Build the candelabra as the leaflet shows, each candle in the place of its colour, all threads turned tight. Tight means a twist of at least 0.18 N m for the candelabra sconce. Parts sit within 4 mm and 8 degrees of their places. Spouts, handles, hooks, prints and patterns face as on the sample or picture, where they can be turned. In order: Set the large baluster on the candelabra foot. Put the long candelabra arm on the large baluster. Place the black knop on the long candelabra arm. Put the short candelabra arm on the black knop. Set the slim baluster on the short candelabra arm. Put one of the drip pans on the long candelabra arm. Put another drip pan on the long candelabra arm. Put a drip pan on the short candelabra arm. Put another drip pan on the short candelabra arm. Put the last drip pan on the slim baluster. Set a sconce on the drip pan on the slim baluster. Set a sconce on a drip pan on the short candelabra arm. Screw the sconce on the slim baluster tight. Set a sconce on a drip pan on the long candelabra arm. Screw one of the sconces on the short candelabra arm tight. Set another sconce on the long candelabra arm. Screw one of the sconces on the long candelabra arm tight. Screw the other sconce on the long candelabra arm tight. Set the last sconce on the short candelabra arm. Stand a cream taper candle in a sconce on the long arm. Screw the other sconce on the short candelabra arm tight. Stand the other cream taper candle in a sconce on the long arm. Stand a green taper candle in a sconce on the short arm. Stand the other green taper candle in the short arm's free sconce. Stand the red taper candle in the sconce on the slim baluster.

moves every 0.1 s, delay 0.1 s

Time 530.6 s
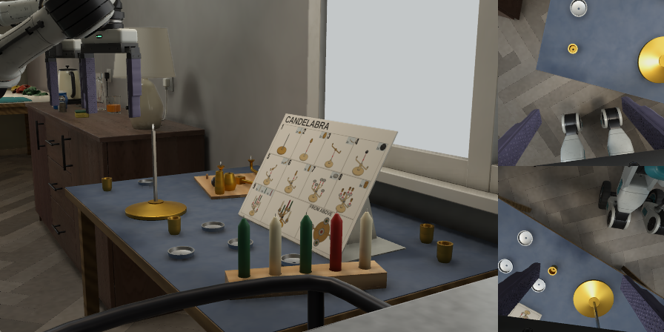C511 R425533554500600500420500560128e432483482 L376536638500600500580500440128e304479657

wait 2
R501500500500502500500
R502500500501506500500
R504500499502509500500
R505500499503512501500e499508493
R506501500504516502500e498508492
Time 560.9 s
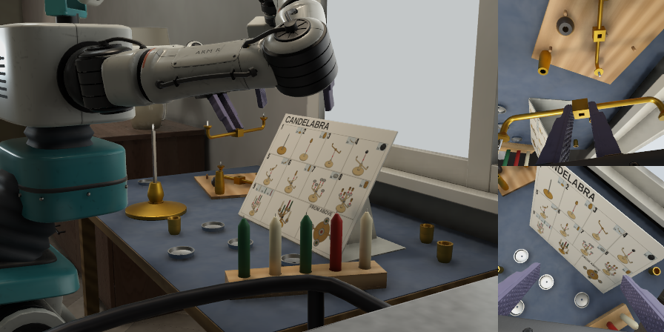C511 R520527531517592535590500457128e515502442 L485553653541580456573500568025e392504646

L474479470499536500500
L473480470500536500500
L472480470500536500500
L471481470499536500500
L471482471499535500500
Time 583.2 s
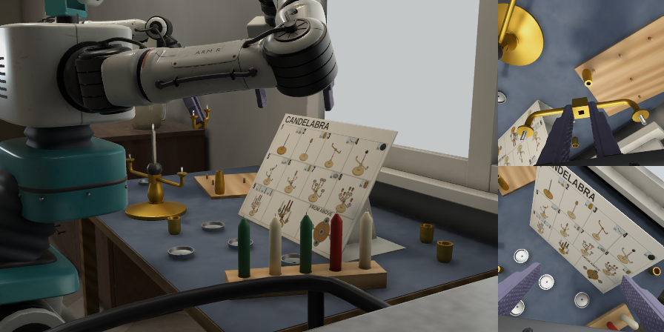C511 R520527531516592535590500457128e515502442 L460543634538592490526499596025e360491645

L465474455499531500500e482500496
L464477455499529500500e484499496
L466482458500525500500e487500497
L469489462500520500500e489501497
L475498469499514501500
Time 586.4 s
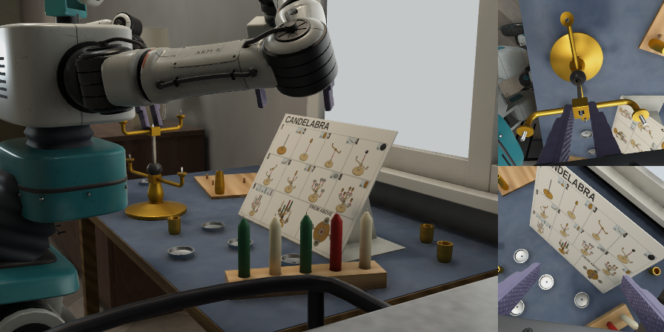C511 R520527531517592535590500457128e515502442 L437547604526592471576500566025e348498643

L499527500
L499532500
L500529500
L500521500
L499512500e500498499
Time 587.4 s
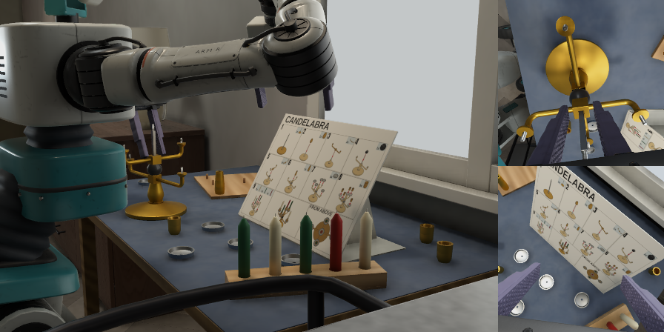C511 R520527531517592535590500457128e515502442 L437565604526592470575500566039e347502643

hold
R496508501500499500500 L495493506
R491519503500496500500 L491487512
R484532504500488500500 L492485518
R479542506500480500460 L498486523500502500500
R476549507500473500460 L512490528500504500500
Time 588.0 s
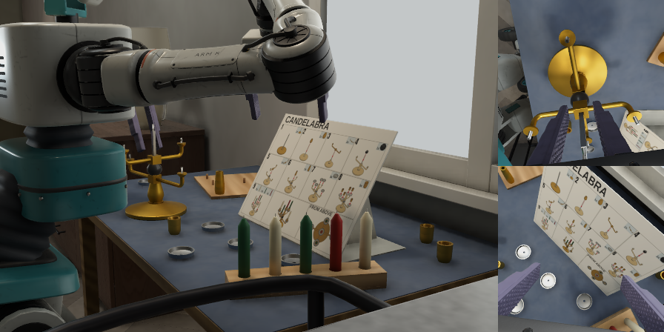C511 R515538532512592537595500469128e514508439 L434559610526592470576500565039e343503642

R474552507501468500460 L526494532500506501504
R473554506501466500460 L536499533499507500500e540484510
R473554506500465500468 L541503532499508500500e546486509
R474553506500466500500 L544507530500509499500e550490507
R476552505501469500500 L545511527500509499500e552495504
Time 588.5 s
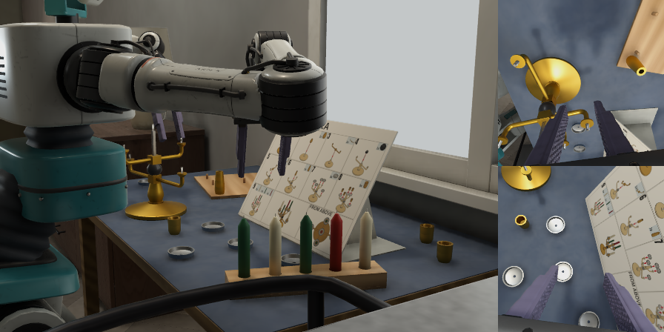C511 R500568536488592537595500531068e513519438 L451558628521591465584501555043e365496647

R480546503501475500500 L544516525500509499500e554501501
R485539502500482500500 L543520524501508499500e553506498
R491529502500490500500 L537524520501507499500
R496519501 L528527514500505499500
R499509500 L516525508
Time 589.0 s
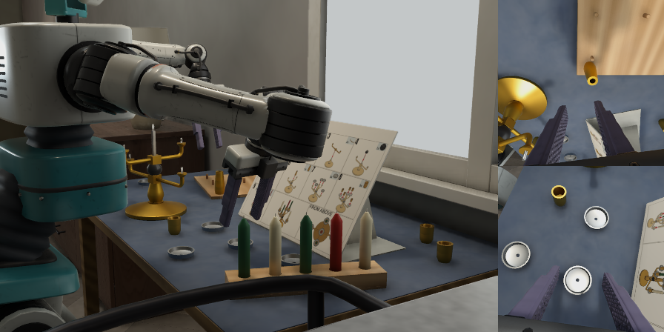C511 R492589537475592531578500562068e513526442 L473568640516591461592501540043e392500645

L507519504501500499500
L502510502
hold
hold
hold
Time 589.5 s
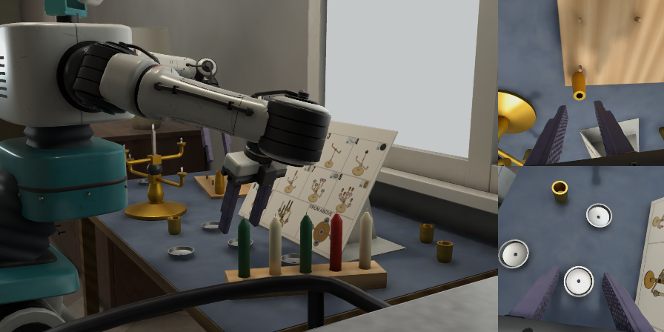C511 R492591537476592531579500562068e513527441 L477575642517591461592500540043e394503645

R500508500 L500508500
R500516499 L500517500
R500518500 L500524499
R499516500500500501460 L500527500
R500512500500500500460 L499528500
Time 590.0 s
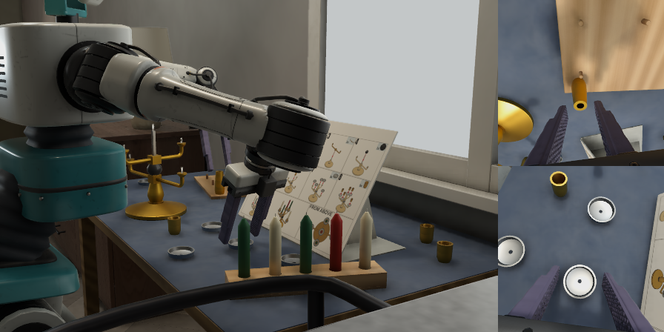C511 R492598537475592531579500562068e513529441 L477584641517591461592500540043e395508645

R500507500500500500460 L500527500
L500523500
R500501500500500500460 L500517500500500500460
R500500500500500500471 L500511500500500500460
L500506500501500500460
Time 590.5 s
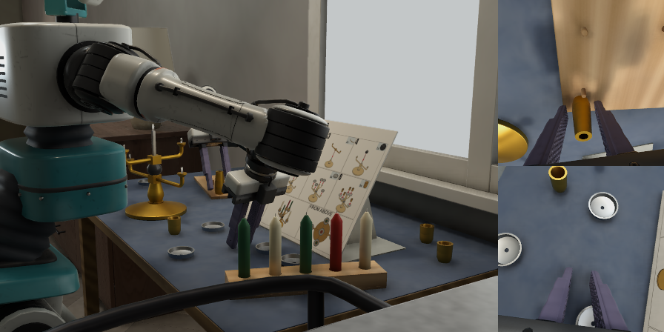C511 R492600537475592531579500562028e512530442 L476595641516591461592500540037e397513645

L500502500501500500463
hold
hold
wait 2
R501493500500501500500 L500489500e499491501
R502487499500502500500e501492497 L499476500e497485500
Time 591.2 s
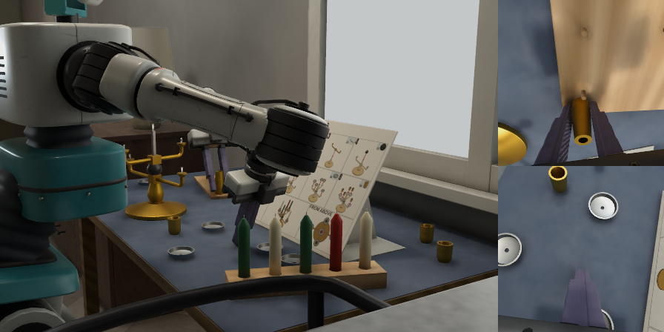C511 R492599537475592531579500562000e513530441 L476596641516591462592500540028e397512645

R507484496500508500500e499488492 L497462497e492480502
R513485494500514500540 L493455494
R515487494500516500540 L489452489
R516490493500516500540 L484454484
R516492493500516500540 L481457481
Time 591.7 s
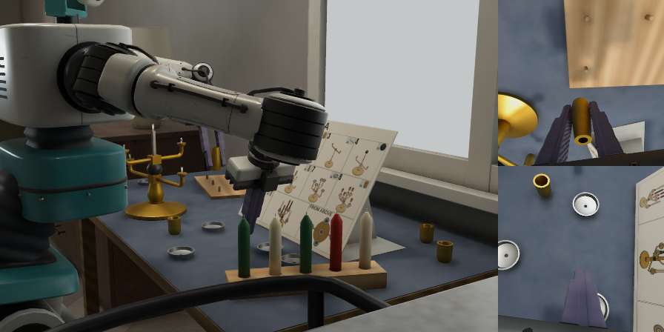C511 R497591535482592536590500544000e510524435 L473573638517591463592499540028e387500646

R516493493500517500540 L478458479
R517495492500516500540 L476461477
R517499491500514500530 L475463475e475486499
R512504494500509500500 L474465473e475487498
R507507497500504500500 L472467472e475490497
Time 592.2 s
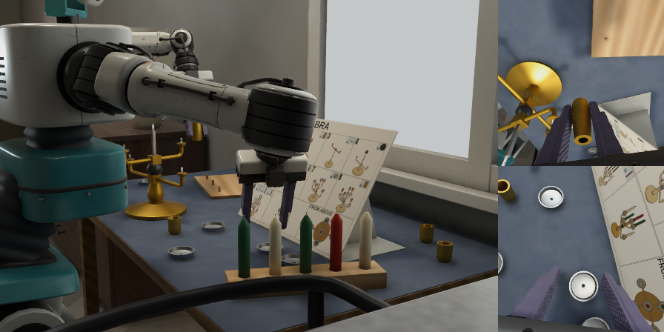C511 R506589531493592540599500516068e507521429 L460551625517591463592499540028e372492646

R503506498 L471469472e475494497
R500502499 L470471471e476497497
L470477471e477497496
L472484472e479499496
L477493477
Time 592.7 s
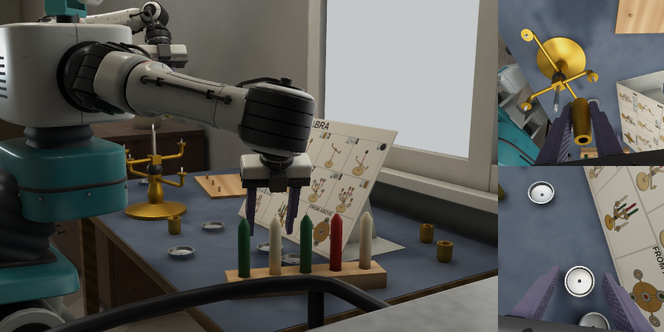C511 R508591530494592540599500514068e507522429 L444537609517591463592499540028e358490644

L483502483
L490509490
L496512495499501500500
L499508498
hold
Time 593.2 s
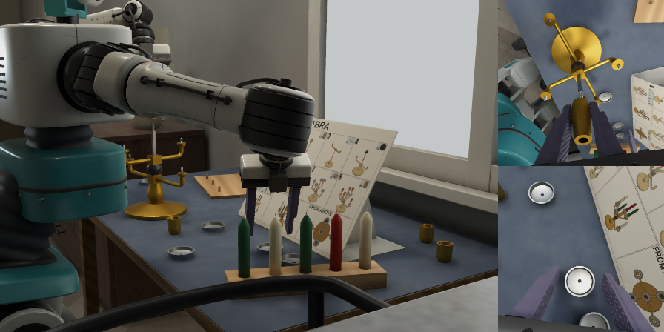C511 R508591530494592540599500514068e507522429 L437539602516591462592500539028e354493644

hold
hold
L502502500
L503503500
L502504500
L501505500
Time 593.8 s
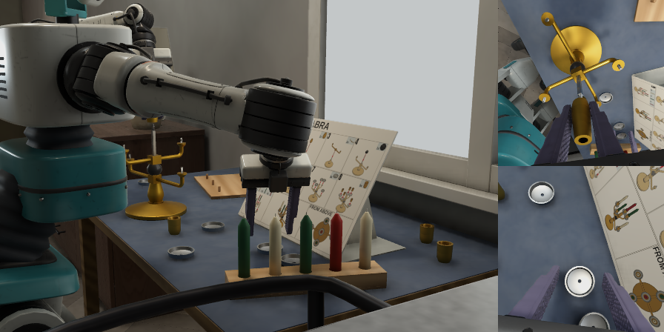C511 R508591530494592540599500514068e507522429 L438541602516591462592500539028e355493644

L501505500
L500505500
L500505500
L500505500
L500505500
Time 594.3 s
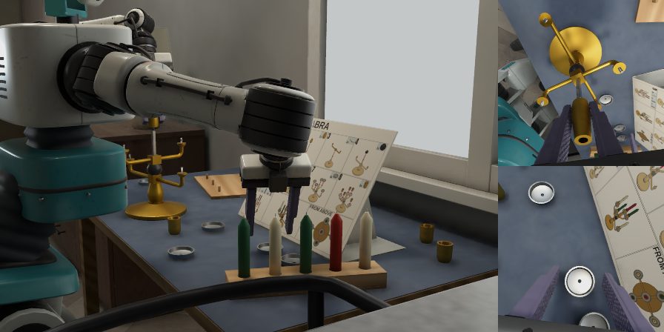C511 R508591530494592540599500514068e507522429 L438544602516591462592500539028e355494644

L500505500
L500505500
L500504500
L499504500
L499505500
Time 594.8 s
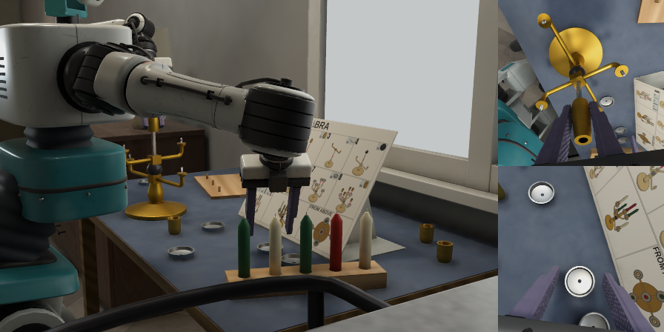C511 R508591530494592540599500514068e507522429 L438547602516591462592500539028e354495644

L500505500
L500504500
L500502500
L500501500
hold
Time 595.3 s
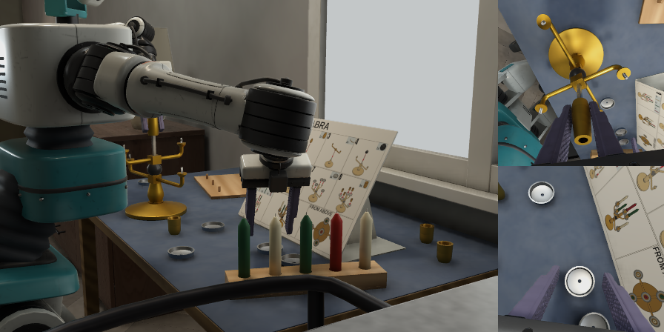C511 R508591530494592540599500514068e507522429 L438548602516591462592500539028e354496644

hold
R500508500 L500506500
R501516500 L500513500
R501518500 L500519500
R500516500500500499460 L500522500e500502500
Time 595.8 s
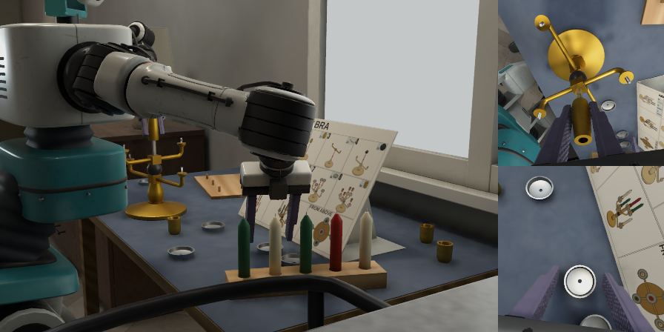C511 R508596530494592540599500514068e507523429 L438554602516591462592500539028e354498645

R500511500500500499460 L500519500
R500506500500500500460 L500514500
L500510500
L500506500500500500515
R500500500500500500460
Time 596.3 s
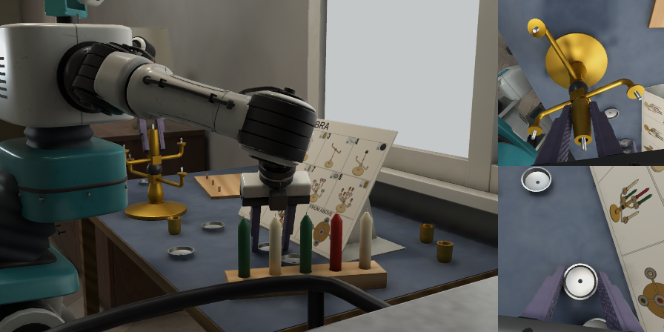C511 R508600530494592539599500514050e507524430 L438561602516591462592500539028e354499645

R500500500500500500490 L500501500
R500500500500500500490
R500500500500500500490
hold
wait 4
R500490501 L497494506
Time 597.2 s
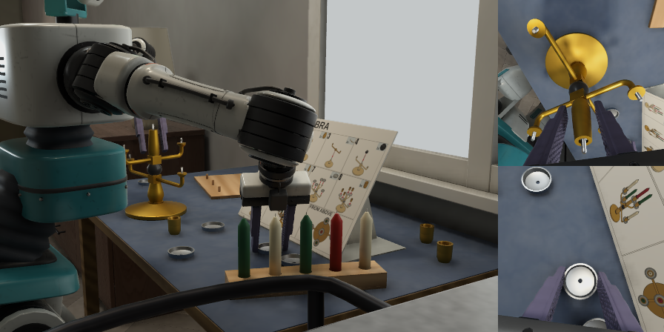C511 R508600530494592539599500514050e507524430 L438561602516591462592500539043e354499645

R498479502 L494488514500499500500
R492469508 L491487522500497500500
R486462515 L490489530500494500500
R479461522 L489493540500486501500
R474464527e518498531 L488498548500479501500
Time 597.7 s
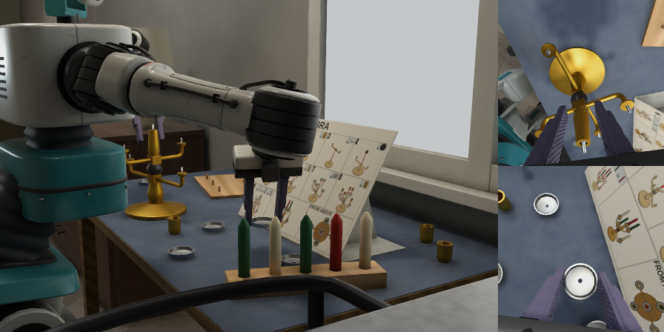C511 R502583536495592539599500514050e511523435 L433556617521591464587500550043e344502642

R472467530e520497538 L488504553501473501500
R470470531e519497545 L488509554501469501526
R469473532e517495551 L489512553501467501500
R469474533 L489515552501466500500
R468477534 L490519551501466500500
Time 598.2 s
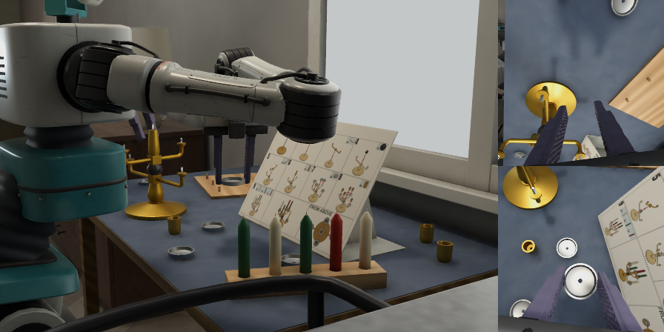C511 R485566553495592539599500514050e520520461 L427561646537591481544501590053e331510636

R467478535 L490521550501466501500
R466481536 L490524549501466501500
R465485536 L489527549501467500500
R466491536 L490532546501470500500
R468496534 L491535540500473500500
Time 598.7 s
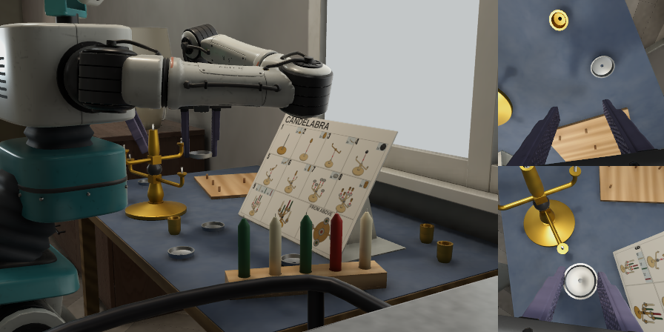C511 R466557573495592539599500514050e519514494 L421575673540592506483500599069e327513633

R474505527 L493535529500479500500
R481512519 L496531519501486501500
R489516511 L499524509501493501500
R496515505 L500517503
R499509501 L500509501
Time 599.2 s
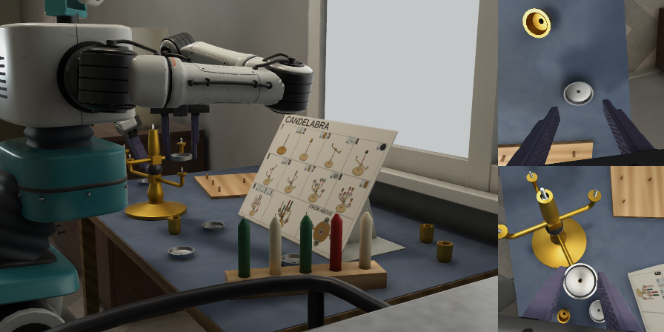C511 R457563583495592539599500514050e514517506 L418590683536592515460500592069e330512635

L500502500
hold
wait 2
R501501500
R502503499
R502505499
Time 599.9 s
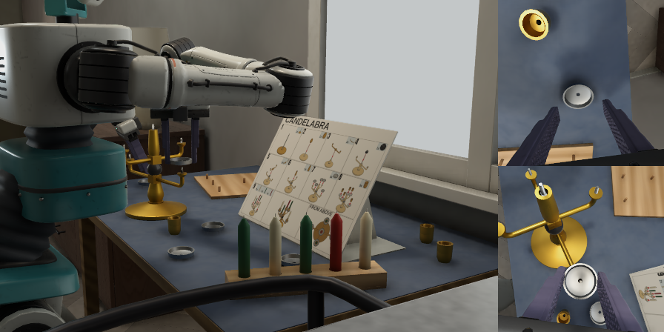C511 R457564582494592539599500514050e515518505 L418591683536592516460500592069e330512635

R501505500
R500505500
R500505500
R500505500
R500505500
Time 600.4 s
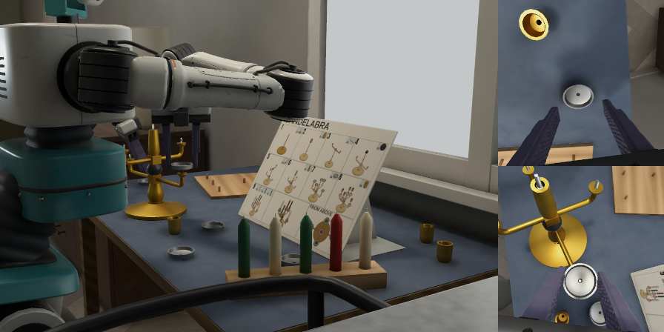C511 R458567582494592539599500514050e515519505 L418591683536592516460500592069e330512635

R500505500
R500504500500500500519
R500503500
hold
hold
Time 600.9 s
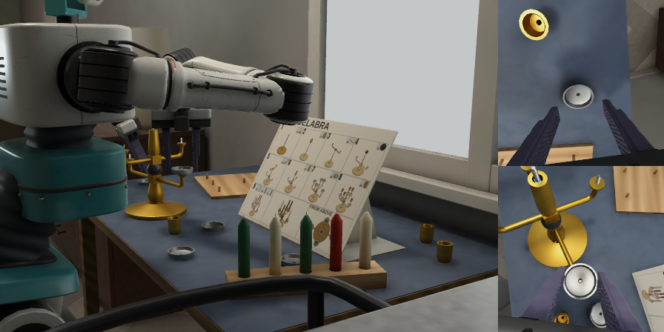C511 R458569582494592540599500514050e515520505 L418591683536592516460500592069e330512635

hold
hold
hold
hold
R500491500 L502507500
R500482498 L504514499500500499500
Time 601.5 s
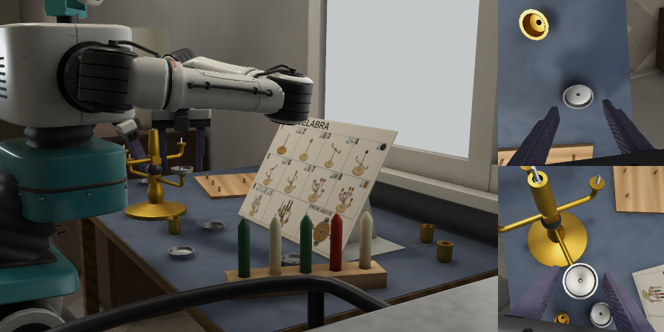C511 R458568582495592540599500514069e515520505 L419592683536592515461500592069e331512636

R500480493500498500500 L502517499
R501482487501494500500 L501515500501500500460
R502489475502488501500 L501510500501500500460
R503497464503482501500 L500506500500500500460
R503505456504475501500 L500502500500500500460
